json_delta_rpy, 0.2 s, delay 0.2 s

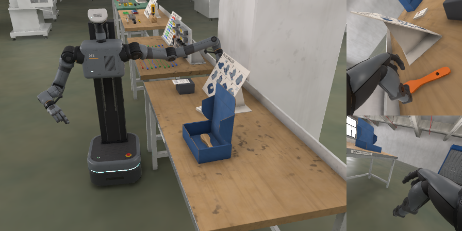R 508 -223 -23, 27 49 -83, 88 23 42, 52, tips 17 -1 124, 28 93 125, 6 44 75, -13 40 67. L 61 865 81, 4 17 -98, -99 -13 -7, 28, tips 17 -16 108, 27 -76 109, 6 -44 75, -13 -40 67. Base. Camera 2275 224 907, -88 11 -46, 13 99 -1

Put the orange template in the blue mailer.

{"left": {"position": {"x": 0.5, "y": 0.1, "z": -15.8}}}
